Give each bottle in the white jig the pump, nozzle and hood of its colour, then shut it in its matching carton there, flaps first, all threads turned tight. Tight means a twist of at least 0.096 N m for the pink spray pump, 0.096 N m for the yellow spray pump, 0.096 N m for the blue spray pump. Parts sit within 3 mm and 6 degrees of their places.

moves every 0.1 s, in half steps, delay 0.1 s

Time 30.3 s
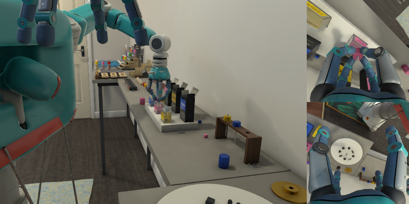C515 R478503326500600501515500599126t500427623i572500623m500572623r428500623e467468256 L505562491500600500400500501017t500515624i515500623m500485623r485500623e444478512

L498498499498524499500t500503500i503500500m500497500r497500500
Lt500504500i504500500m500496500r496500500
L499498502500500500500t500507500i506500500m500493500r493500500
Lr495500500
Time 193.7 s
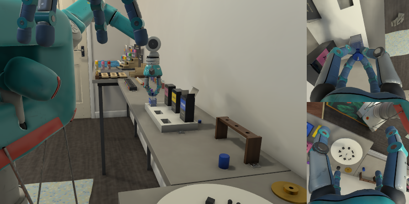C515 R478503326500600501515500599126t500427623i572500623m500572623r428500623e466468256 L499563518500600500419500441016t500514623i514500623m500485623r484500623e437473511

L499498502500554500500t500502500i502500500m500498500r498500500
L499498502500518500500t500503500i503500500m500497500r497500500
Lt500506500i505500500m500495500r495500500
Lt500507500i507500500m500494500r494500500
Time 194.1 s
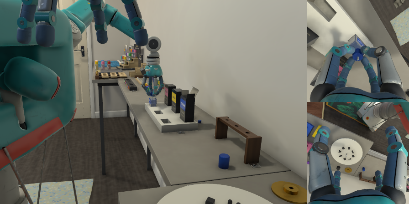C515 R478503326500600501515500599126t500427623i572500623m500572623r428500623e466468256 L499563518500600500404500472022t500518624i517500623m500482623r482500623e437473511

hold
hold
hold
L500498500500468500500
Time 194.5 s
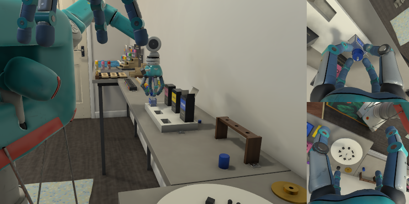C515 R478503326500600501515500599126t500427623i572500623m500572623r428500623e466468256 L499563518500600500404500472034t500524624i523500623m500477623r477500623e437473511

L498498499500426500500
L497498500500400500500
L497496500499394502500
L500496500499394502500e498506503
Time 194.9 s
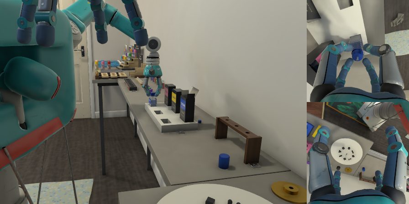C515 R478503326500600501515500599126t500427623i572500623m500572623r428500623e466468256 L499563518500600500433500426034t500524624i524500623m500477623r476500623e437472511

L500498500499394502500
L500498500500394500500
L497498500500392503500
L498496499500392503500
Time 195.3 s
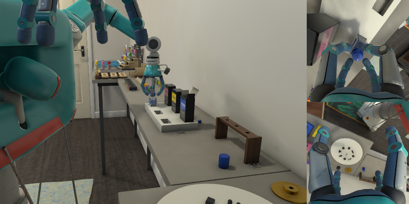C515 R478503326500600501515500599126t500427623i572500623m500572623r428500623e466468256 L499563518500600500504500400034t500524624i524500623m500477623r476500623e437473511

L500498500499392502500
L500498500500394500500
L499498502502394501500
L497496500500392503500
